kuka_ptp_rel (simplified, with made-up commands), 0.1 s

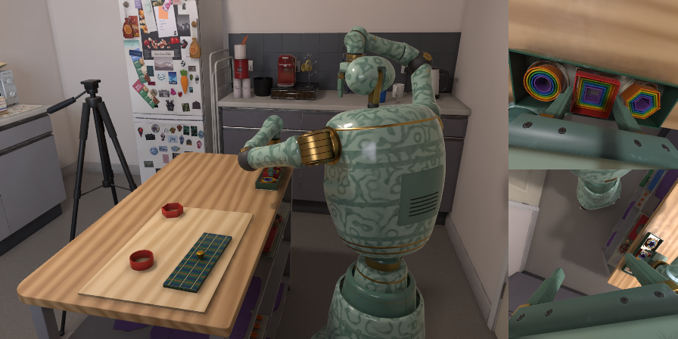R joints 151 34 -91 101 -95 135 -157, 387 -140 394, 0 0 -100, 0 100 0, 110. L joints 80 21 -63 82 112 -130 -31, 577 123 42, 1 0 -100, 75 -66 1, 68. Torso joints 224. Base. Camera -877 953 695, 83 -42 -36, -46 -89 -2

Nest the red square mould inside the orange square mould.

L: PTP_REL {A1 -0.51, A2 -0.06, A3 0.06, A4 -0.08, A5 -0.76, A6 0.47, A7 -0.44}
L: GRIP(63.7)
